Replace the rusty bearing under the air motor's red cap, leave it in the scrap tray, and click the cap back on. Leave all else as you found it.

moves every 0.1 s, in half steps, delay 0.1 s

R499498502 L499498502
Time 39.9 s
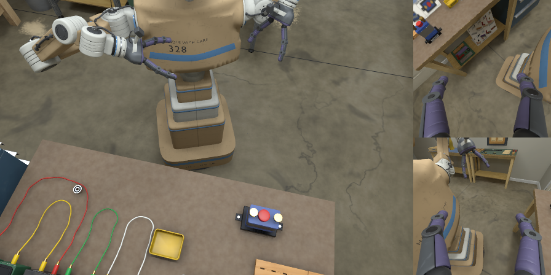C563 R474672409587546518516508402126t500426646i500574647e369673412 L557684433465581453438518577126t500575646i500426647e618650507

B502502499
B507506495
R502498501 B514512490
B522519485
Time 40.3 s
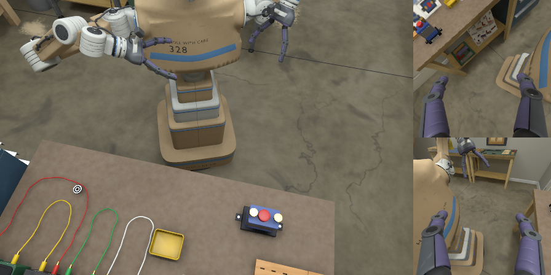C563 R475672408587546517515508401126t500426646i500574647e370673412 L558684431465581453439518577126t500575646i500426647e619649506

B529525480
B534530475
B540534471
B545538468
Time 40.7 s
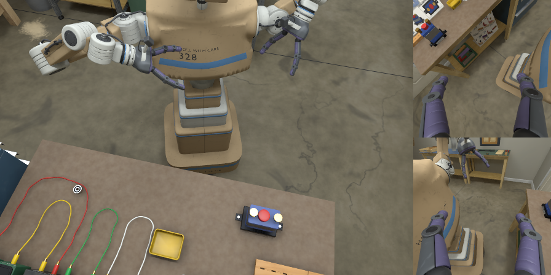C563 R485672396588546511508508401126t500426646i500574647e380673408 L569684413461581456445518581126t500575646i500426647e636649482

B550542465
B552544464
B554545463
B555545462
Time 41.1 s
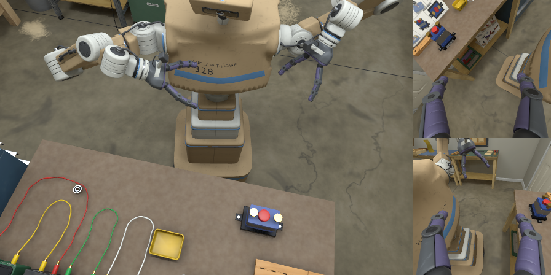C563 R495672381589546503499508400126t500426646i500574647e390673403 L581684389458581460452518586126t500575646i500426647e651649457

B553544463
B551543464
B550542465
B545538469
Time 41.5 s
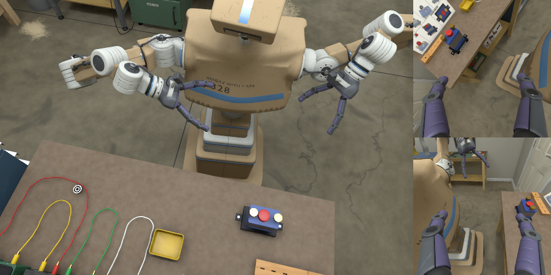C563 R505672361588546493488508401126t500426646i500574647e403673394 L591684360453581464462518591126t500575646i500426647e668649420

B540534472
B534529476
B528524480
B522519485
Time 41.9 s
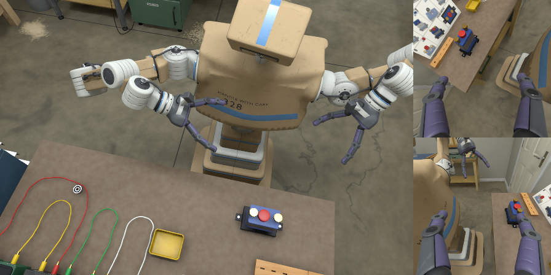C563 R512672345588546486480508402126t500426646i500574647e414673386 L598684337450581469470518594126t500575646i500426647e681650385

B514513490
B507506495
L499496506
hold
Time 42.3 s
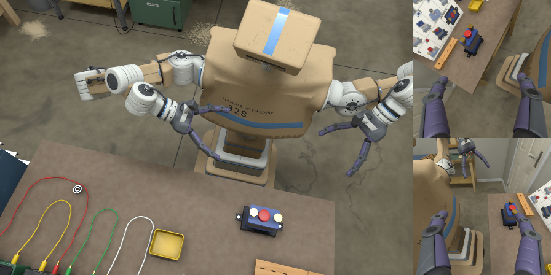C563 R514672341587546484478508403126t500426646i500574647e416673384 L599684332450581469471518594126t500575646i500426647e683650378

hold
hold
hold
hold
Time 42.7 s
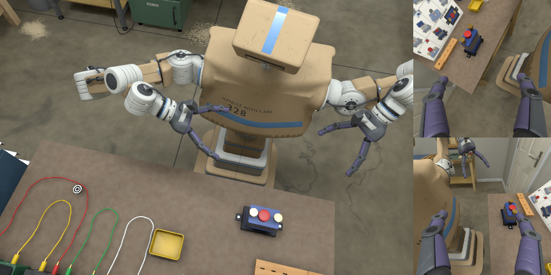C563 R513672341587546484478508403126t500426646i500574647e416673383 L599684332450581469471518594126t500575646i500426647e683650378

hold
hold
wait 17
Rt500509500i500491500 L490502494t500491500i500510500
Rt500512500i500488500 L479508485502500501500t500488500i500512500
